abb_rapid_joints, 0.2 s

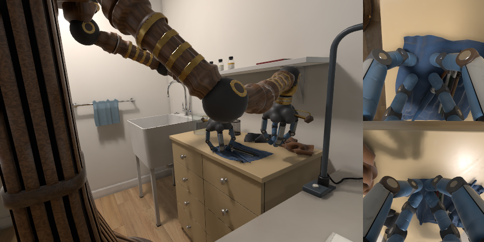R joints 49 40 -62 83 46 -94 -118, 735 -304 229, 7 21 -98, -70 70 10, 12, tips 0 -16 179, 16 0 179, 0 16 179, -16 0 179. L joints 11 71 -114 86 64 -66 -41, 621 -81 167, 12 1 -99, 60 79 8, 38, tips 0 28 179, 29 0 178, 0 -29 178, -27 0 178. Torso joints 463. Base. Camera 0 -781 494, 48 86 -18, 86 -50 -7
T_ROB_R: MoveAbsJ [48.8,39.9,-62.2,83.0,45.9,-94.2,-118.0], vmax, fine, tool0;
T_ROB_R: g_MoveTo 11.7;
T_ROB_R: Set_thumb [0.0,-15.7,178.8];
T_ROB_R: Set_index [15.7,-0.1,178.6];
T_ROB_R: Set_middle [0.2,15.6,178.7];
T_ROB_R: Set_ring [-16.0,0.1,179.0];
T_ROB_L: MoveAbsJ [10.8,71.2,-113.6,85.8,63.6,-66.3,-41.3], vmax, fine, tool0;
T_ROB_L: g_MoveTo 37.9;
T_ROB_L: Set_thumb [0.0,28.5,178.7];
T_ROB_L: Set_index [28.9,-0.3,177.9];
T_ROB_L: Set_middle [0.2,-29.0,178.0];
T_ROB_L: Set_ring [-26.8,0.3,178.5];
Set_torso [463.3];
Set_base [0.0,0.0,0.0];

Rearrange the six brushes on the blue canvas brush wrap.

T_ROB_R: g_MoveTo 11.5;
T_ROB_R: Set_thumb [0.0,-15.6,178.8];
T_ROB_R: Set_index [15.9,-0.1,178.6];
T_ROB_R: Set_middle [0.3,15.5,178.7];
T_ROB_R: Set_ring [-16.1,0.1,178.7];
T_ROB_L: MoveAbsJ [10.8,71.2,-113.6,85.5,63.6,-66.2,-41.5], vmax, fine, tool0;
T_ROB_L: g_MoveTo 67.4;
T_ROB_L: Set_thumb [0.0,36.6,178.7];
T_ROB_L: Set_index [51.1,0.7,177.9];
T_ROB_L: Set_middle [-0.8,-51.0,177.9];
T_ROB_L: Set_ring [-37.2,0.3,178.6];
Set_base [0.2,-0.1,0.0];
